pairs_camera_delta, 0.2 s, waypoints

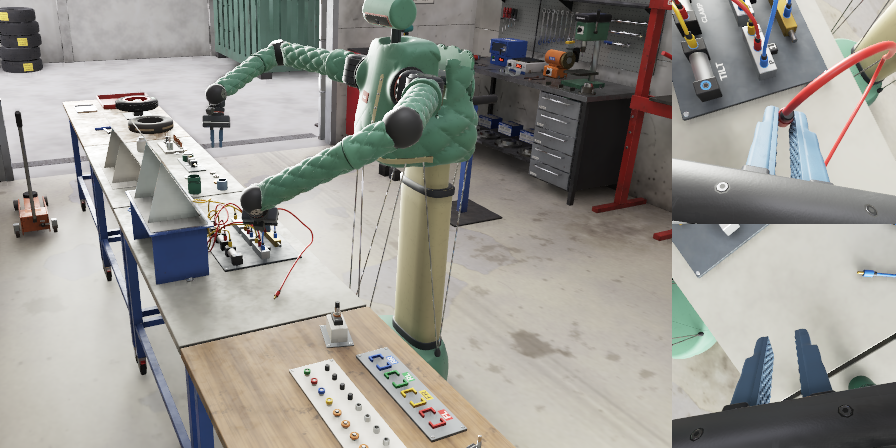R -498 -330 2786, 0 100 6, -100 1 -8, 21. L -236 13 2216, 5 41 91, 100 5 -8, 12. Base. Camera 1866, 2 -92 -38

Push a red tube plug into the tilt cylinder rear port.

R: position x=-1 y=+0 z=+1 rotation rx=-0.1 ry=+0.3 rz=+0.2 | L: position x=-35 y=+16 z=+35 rotation rx=-1.1 ry=-13.7 rz=-5.4 grip=-12 | base forward=+0 left=+0 turn_left=+0.0
